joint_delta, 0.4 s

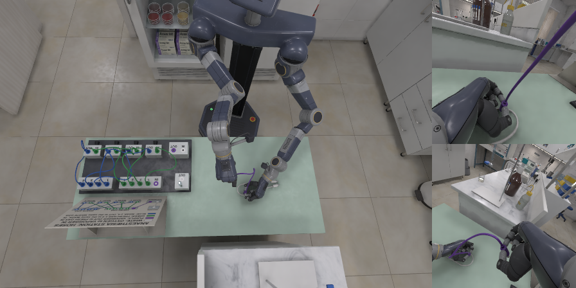R joints -39 90 47 45 -37 -85 -8, 655 80 1071, -7 20 -98, 94 33 0, 3, tips 18 33 107, 18 58 108, 6 45 63, -10 43 55, -22 42 50. L joints 52 53 -92 64 103 -12 10, 653 173 765, 28 -74 -61, -96 -28 -10, 3, tips 18 -33 107, 18 -58 108, 7 -44 70, -10 -40 62, -21 -40 56. Torso joints 509. Base. Camera 879 27 1963, -36 -5 -93, -25 97 4

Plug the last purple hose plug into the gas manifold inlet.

R500500500500500500500497t500507497i501491495m500499500r499500500l500500500 L500500500500500500500497t500492496i502510495m500500496r500499495l500499497 B500500500
